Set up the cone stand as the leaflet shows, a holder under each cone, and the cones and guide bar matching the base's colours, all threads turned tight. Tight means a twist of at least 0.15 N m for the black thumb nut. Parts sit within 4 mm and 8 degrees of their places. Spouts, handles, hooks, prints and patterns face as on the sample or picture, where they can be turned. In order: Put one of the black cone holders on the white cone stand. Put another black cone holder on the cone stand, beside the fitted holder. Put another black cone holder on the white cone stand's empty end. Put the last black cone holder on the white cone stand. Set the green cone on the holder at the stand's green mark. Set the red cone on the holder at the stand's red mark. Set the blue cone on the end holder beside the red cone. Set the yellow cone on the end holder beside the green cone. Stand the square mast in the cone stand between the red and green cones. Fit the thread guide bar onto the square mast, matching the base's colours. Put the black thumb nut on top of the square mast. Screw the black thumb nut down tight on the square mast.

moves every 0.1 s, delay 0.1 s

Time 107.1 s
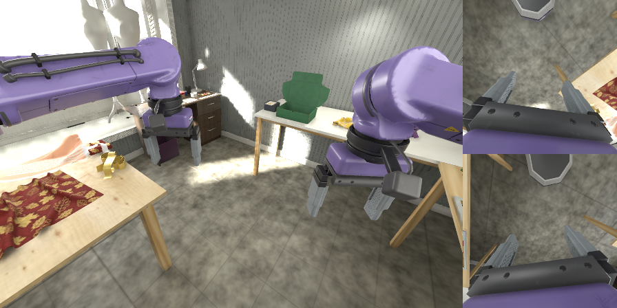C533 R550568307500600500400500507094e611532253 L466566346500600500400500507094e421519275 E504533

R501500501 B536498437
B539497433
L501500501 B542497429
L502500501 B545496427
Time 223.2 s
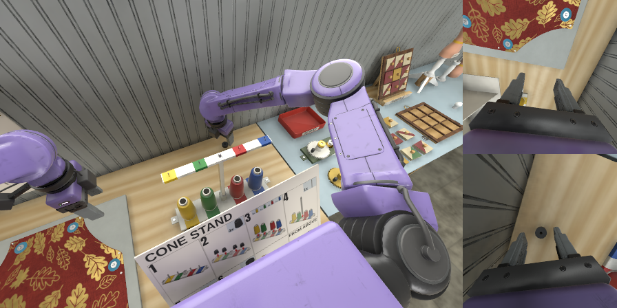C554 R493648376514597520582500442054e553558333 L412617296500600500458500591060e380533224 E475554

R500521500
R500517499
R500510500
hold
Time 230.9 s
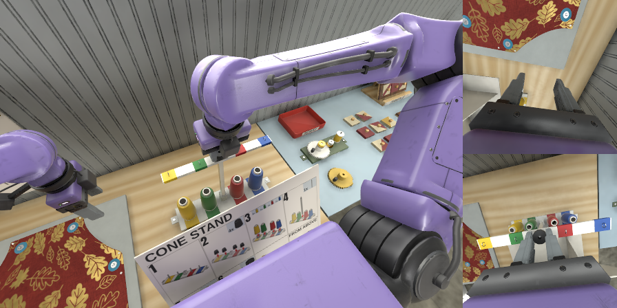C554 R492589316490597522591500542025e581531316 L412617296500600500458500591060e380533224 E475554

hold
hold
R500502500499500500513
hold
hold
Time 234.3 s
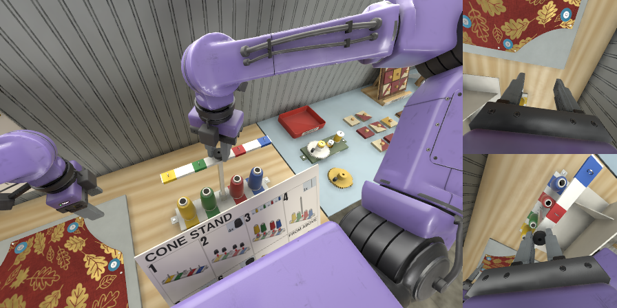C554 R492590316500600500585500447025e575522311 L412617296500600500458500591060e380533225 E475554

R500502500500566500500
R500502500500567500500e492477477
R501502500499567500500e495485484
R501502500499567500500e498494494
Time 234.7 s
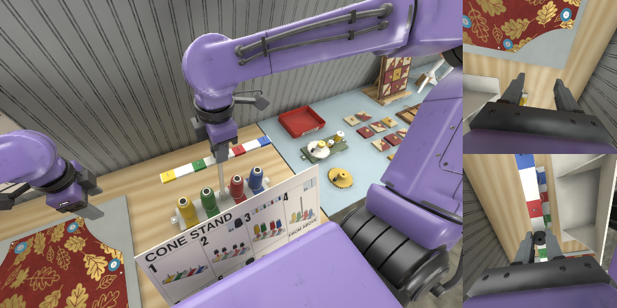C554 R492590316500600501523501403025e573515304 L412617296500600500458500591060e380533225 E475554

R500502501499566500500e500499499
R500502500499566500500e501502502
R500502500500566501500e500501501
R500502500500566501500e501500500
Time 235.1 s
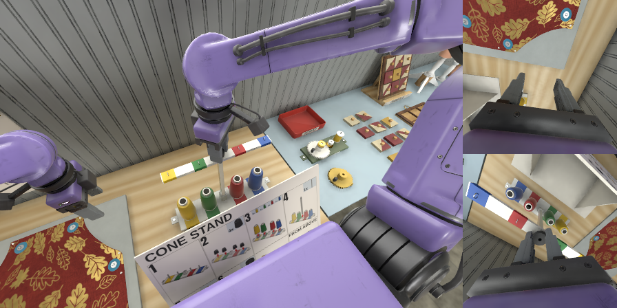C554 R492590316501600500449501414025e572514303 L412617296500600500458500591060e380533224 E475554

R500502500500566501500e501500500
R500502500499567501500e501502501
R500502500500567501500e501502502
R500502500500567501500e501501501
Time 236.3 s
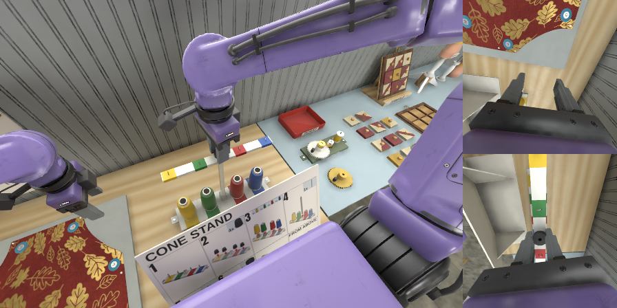C554 R492590316500600500455500589025e568507294 L412617296500600500458500591060e380533225 E475554

hold
hold
hold
R500502501501500500515
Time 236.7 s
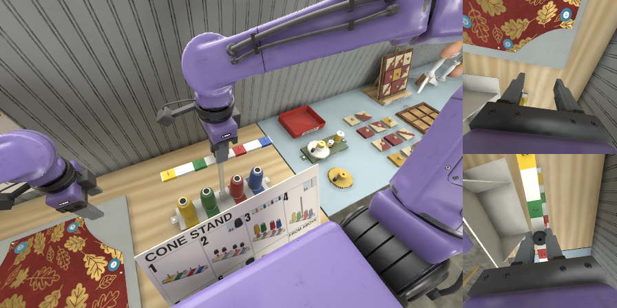C554 R492590316500600500458500591025e568507294 L412617296500600500458500591060e380533225 E475554

hold
hold
hold
R501500499500493500500
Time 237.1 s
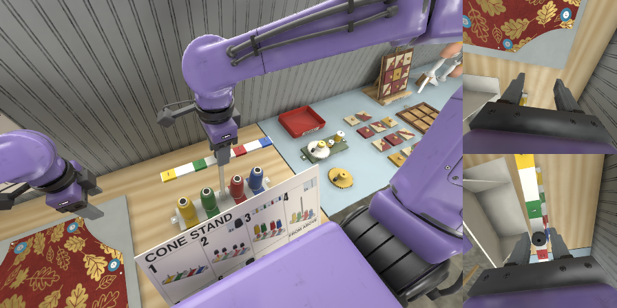C554 R492590316500600500458500591040e568507293 L412617296500600500458500591060e380533224 E475554

R501500499500481500500
R500500500500465500500
R500500500500450500500e512518526
R500500500500440500500
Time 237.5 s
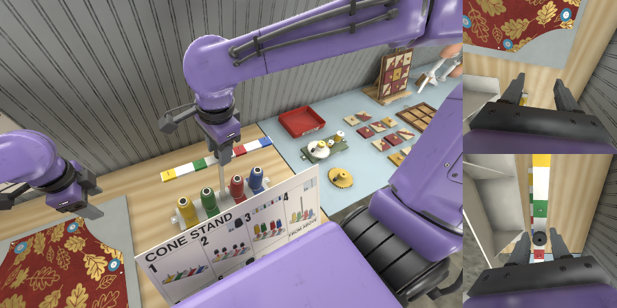C554 R492590316500600500431500572040e570510298 L412617296500600500458500591060e380533224 E475554

R500500500499436500500e513526532
R500500501500435500500
R500500500500435500500e509527528
R500500500500435500500
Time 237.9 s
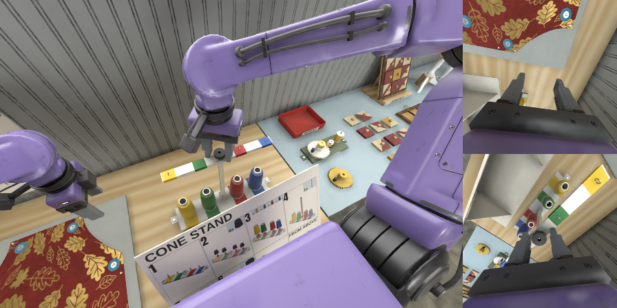C554 R492590316500600500400500505040e574518307 L412617296500600500458500591060e380533224 E475554

R500500500500435500500e506526524
R500500500500434500500
R500500500500434500500e503525520
R500500500500434500500
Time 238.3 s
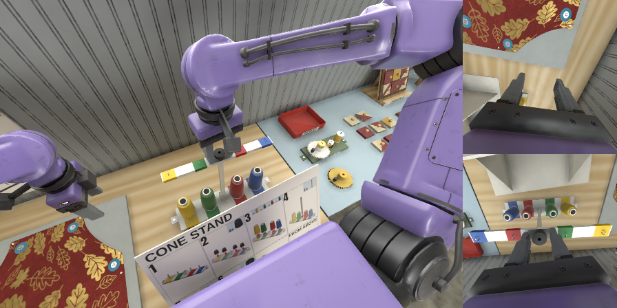C554 R492590316500600500425500433040e576527315 L412617296500600500458500591060e380533224 E475554

R501500500500435500500e501524517
R500500500500435500500
R500500500500435500500e499523515
R500500500500434500500
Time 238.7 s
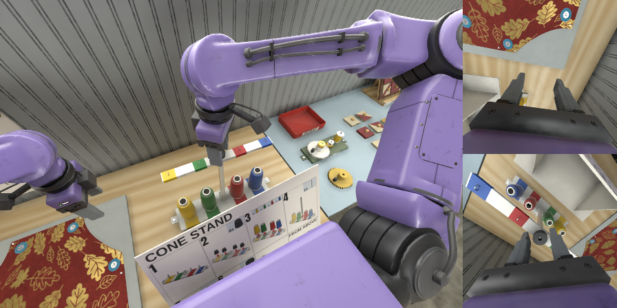C554 R492591316500600500493500400040e576534320 L412617296500600500458500591060e380533224 E475554

R500500500500434500500e498523513
R500500500500434500500
R500500500500435500500e497523512
R500500500501435500500
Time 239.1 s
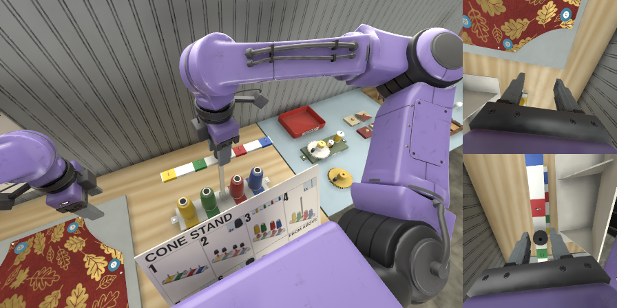C554 R492590316500600500565500424040e576542325 L412617296500600500458500591060e380533224 E475554

R500500500501435500500e496523511
R500500500500434500500
R500500500500434500500
R500500500500439500500e495521508
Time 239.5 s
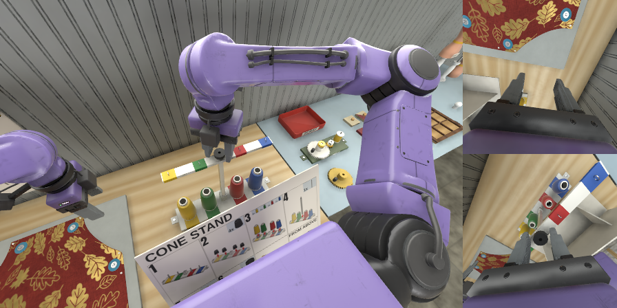C554 R492590316500600500600500490040e574549328 L412617296500600500458500591060e380533224 E475554

R500500499500447500500
R500500499500462500500
R500500500500479500500
hold
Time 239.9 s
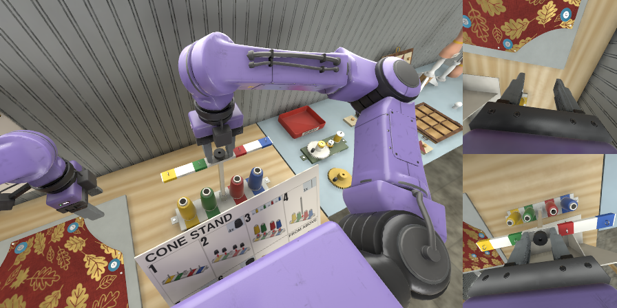C554 R492590316500600500592500540040e573554330 L412617296500600500458500591060e380533224 E475554

R500500500
R500500500500500500500
R500500500500500500460
hold
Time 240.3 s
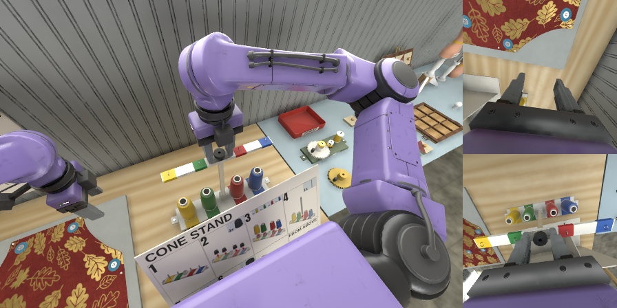C554 R492590316500600500591500542026e573554330 L412617296500600500458500591060e380533224 E475554

hold
hold
R500500499500502500500
R500500499500513500500
R500500500500527500500e502492497
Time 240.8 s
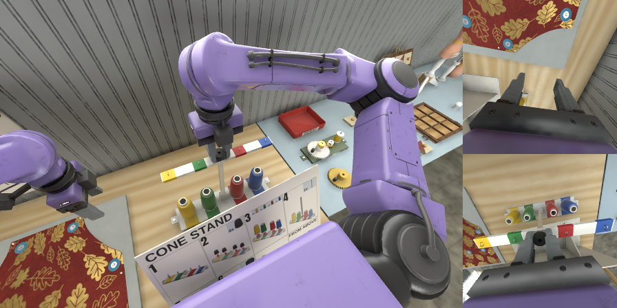C554 R492590316500600500592500538025e573554330 L412617296500600500458500591060e380533224 E475554

R501500500500544500500
R501500500500555500500e505485494
R500500500500562500500
R500500500500565500500
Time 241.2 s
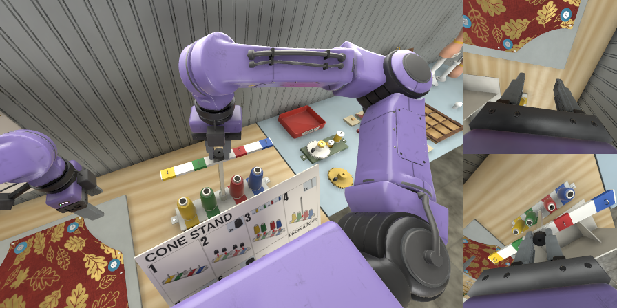C554 R492590316500600500598500482025e574549328 L412617296500600500458500591060e380533224 E475554

R500500500500566500500e504478490
R500500500500566500500
R500500500500565500500
R500500500500565500500e503479489
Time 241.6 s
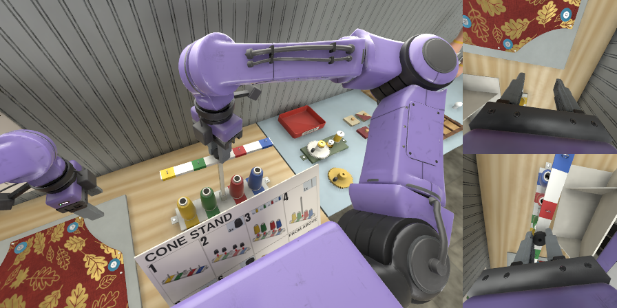C554 R492590316500600500558500418025e576540324 L412617296500600500458500591060e380533224 E475554

R500500500500566501500
R500500500500566501500e502480488
R499500500500566500500
R499500500500565500500e500479486
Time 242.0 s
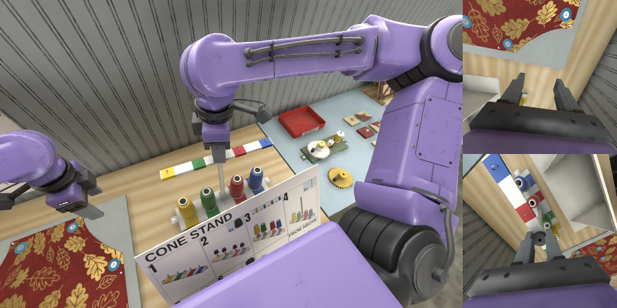C554 R492590316500600500484500401025e576533320 L412617296500600500458500591060e380533224 E475554

R499500500500566500500
R500500500500566501500e500479484
R500500500500566501500
R500500500500565501500e498478482
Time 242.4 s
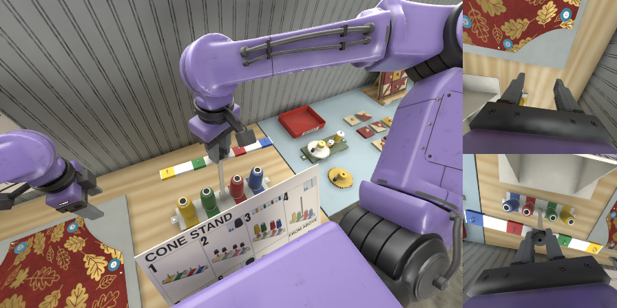C554 R492590316501600500420500440025e575525314 L412617296500600500458500591060e380533225 E475554

R500500500500565501500
R500500500500566500500e495478478
R500500500500566500500
R500500500500566500500e492477475
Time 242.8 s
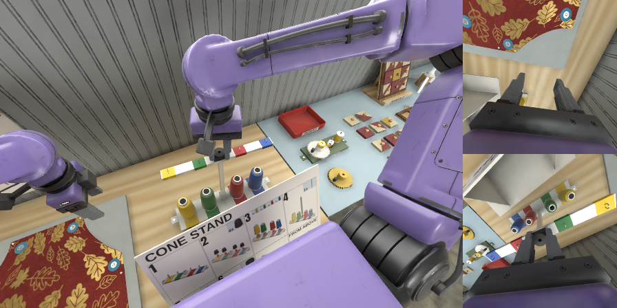C554 R492590316500600500401501513025e574517307 L412617296500600500458500591060e380533224 E475554

R500500500501565500500
R500500500501564500500e488477472
R500500500500557500500
R500500500500547500500
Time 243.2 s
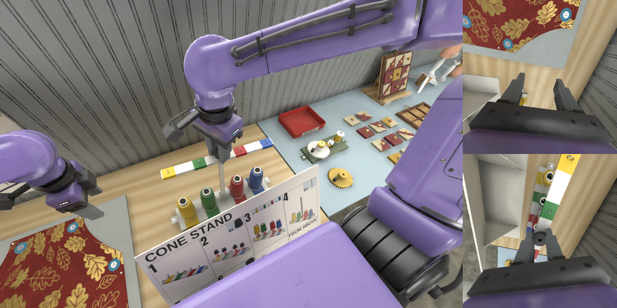C554 R492591316500600500436500577025e570509297 L412617296500600500458500591060e380533225 E475554

R500500501500530500500
hold
hold
hold
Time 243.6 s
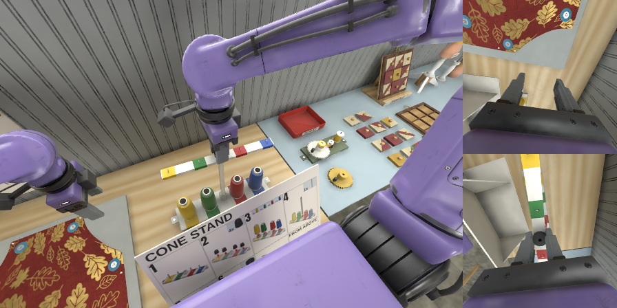C554 R492591316500600500459500591025e568506293 L412617296500600500458500591060e380533225 E475554

hold
R500500500501500500515
hold
hold
hold
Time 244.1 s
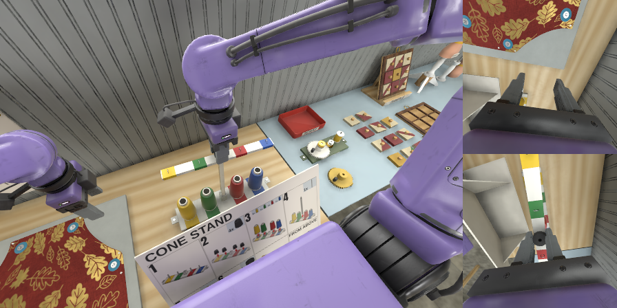C554 R492591316500600500459500591025e568506293 L412617296500600500458500591060e380533225 E475554

hold
hold
hold
hold
R500500500500493500500
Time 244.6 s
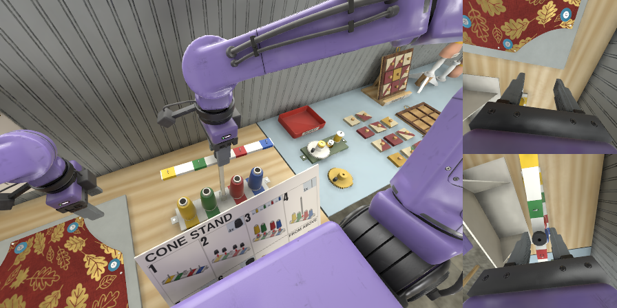C554 R492591316500600500459500591040e567506293 L412617296500600500458500591060e380533224 E475554

R500500500500480500500e507509513
R500500500499464500500
R500500500499450500500e514520528
R501500500500441500500
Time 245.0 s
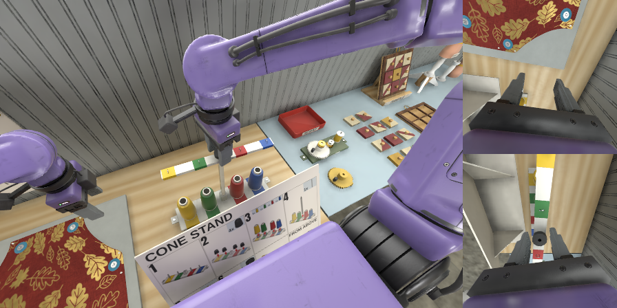C554 R492590316500600500431500572040e570510298 L412617296500600500458500591060e380533224 E475554

R500500500500436500500e513525530
R500500500500435500500
R500500500500434500500e509526528
R500500500500435500500
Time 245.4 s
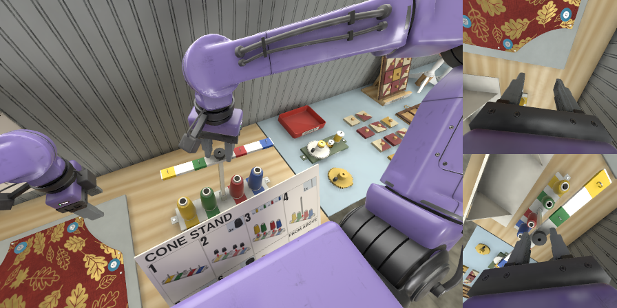C554 R492590316500600500400500505040e574518308 L412617296500600500458500591060e380533224 E475554

R500500500500435500500e506526524
R500500500500435500500
R500500500500434500500
R500500500500434500500e502524518
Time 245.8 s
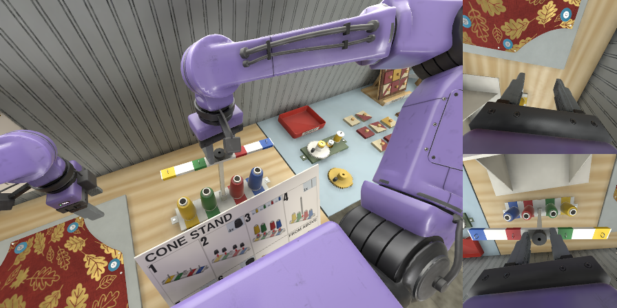C554 R492590316500600500425500434040e576527315 L412617296500600500458500591060e380533224 E475554

R500500500500434500500
R500500500500435500500e500525517
R500500500500435500500
R500501500500435500500
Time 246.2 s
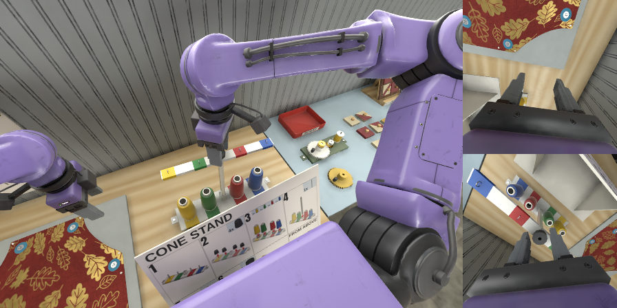C554 R492590316500600500493500400040e576535321 L412617296500600500458500591060e380533224 E475554

R500501500500434500500e498522513
R500501500500434500500
R500500500500434500500e497523512
R500500500500435500500
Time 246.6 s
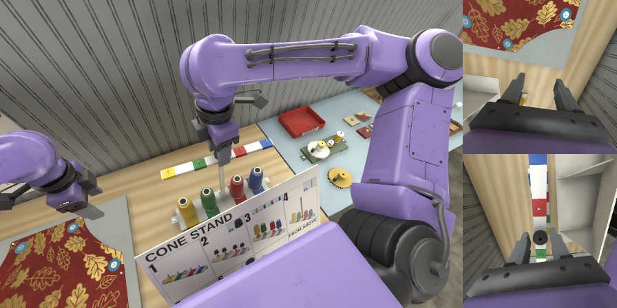C554 R492591316500600500565500424040e576542325 L412617296500600500458500591060e380533224 E475554

R500500500500435500500e496523510
R500500500501435500500
R500500500500434500500e495525510
R501500500500439500500
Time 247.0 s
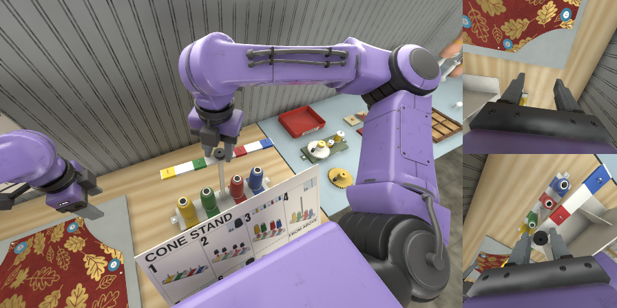C554 R492590316500600500600500490040e574549328 L412617296500600500458500591060e380533224 E475554

R500500499500447500500
R500500500500462500500
R500500499500478500500
hold
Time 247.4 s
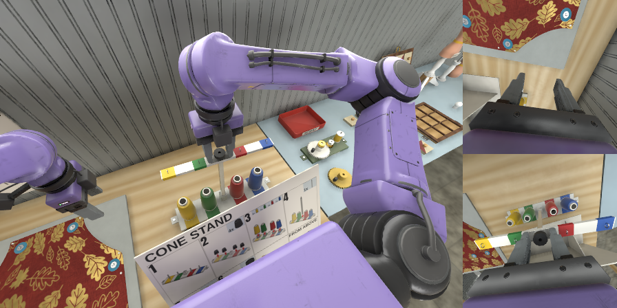C554 R492590316500600500592500540040e573554330 L412617296500600500458500591060e380533224 E475554

hold
hold
R500500500500501500460
hold
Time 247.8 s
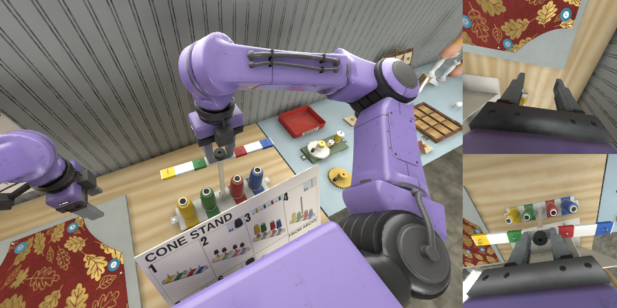C554 R492590316500600500591500542025e573554330 L412617296500600500458500591060e380533224 E475554

hold
hold
R500500500500502500500
R500500500500513500500
R500500500500527500500e502493498
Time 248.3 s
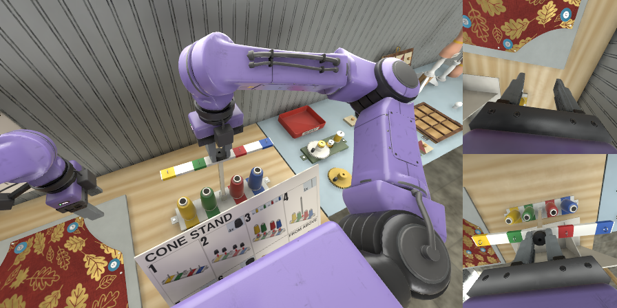C554 R492590316500600500592500538025e573554330 L412617296500600500458500591060e380533224 E475554

R500500500500543500500
R500500500500555500500
R500500500500562500500e505480492
R500500500500565500500
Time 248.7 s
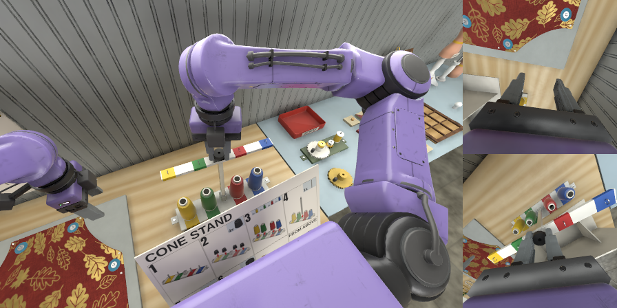C554 R492591316500600500598500482025e575549328 L412617296500600500458500591060e380533225 E475554

R500500500500566500500
R500500500500566500500e503479490
R500500500500566500500
R500500500500565500500
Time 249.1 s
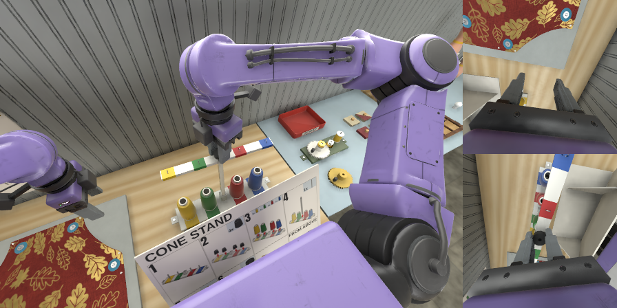C554 R492591316500600500565500424025e576543325 L412617296500600500458500591060e380533225 E475554

R500500500500566500500e502479488
R500500500500566500500
R500500500500566500500e500480488
R500500500500565500500
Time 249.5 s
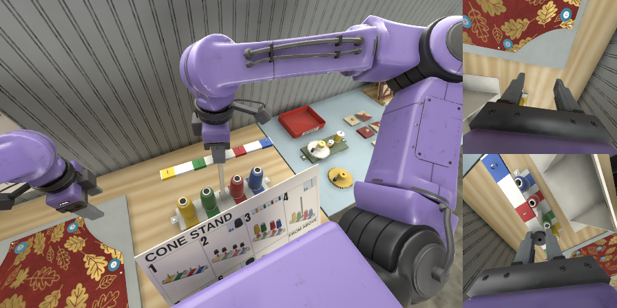C554 R492591316500600500484500401025e576533320 L412617296500600500458500591060e380533224 E475554

R500500500500565500500e499478485
R500500500500566500500
R500500500500566500500e498478482
R500500500500566500500
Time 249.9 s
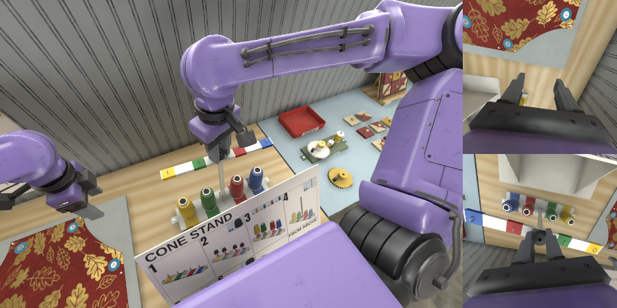C554 R492591316500600500420500440025e576525314 L412617296500600500458500591060e380533225 E475554

R500500500500565500500e496478481
R500500500500565501500
R500500500500566501500e494476477
R500500500500566500500
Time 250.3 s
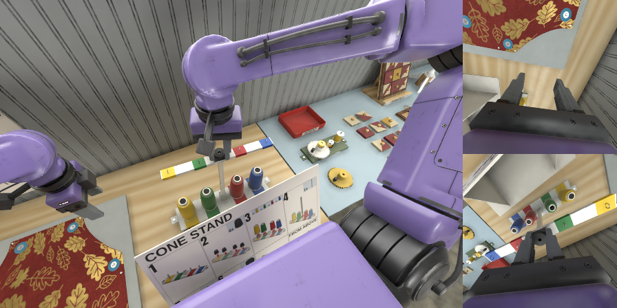C554 R492591316500600500401500513025e574518307 L412617296500600500458500591060e380533224 E475554

R499500500500566500500e489476473
R500500500500564500500
R500500500501557500500e488481473
R500500500501547500500
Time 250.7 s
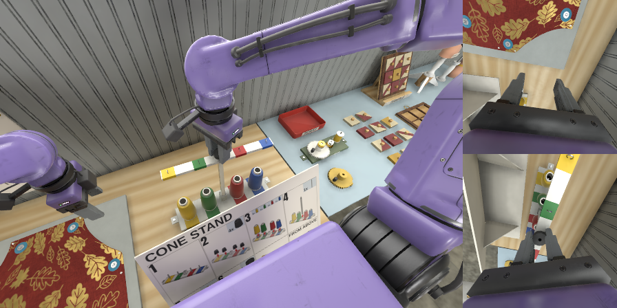C554 R492591316500600500436500577025e570509297 L412617296500600500458500591060e380533224 E475554

R500500500500529500500
R500500501500514500500
hold
hold
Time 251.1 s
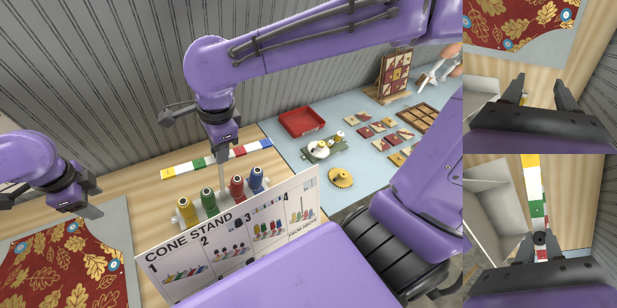C554 R492591316500600500458500591025e568507294 L412617296500600500458500591060e380533225 E475554

hold
R500500500501500500515
hold
hold
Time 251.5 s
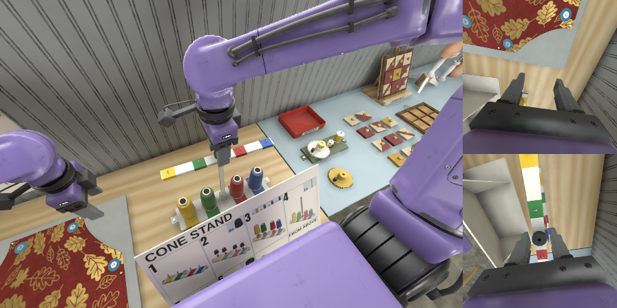C554 R492591316500600500458500591040e568507294 L412617296500600500458500591060e380533224 E475554

hold
R500500500500498500500
R500500500500487500500
R500500500500473500500e507510516
R500500500500457500500
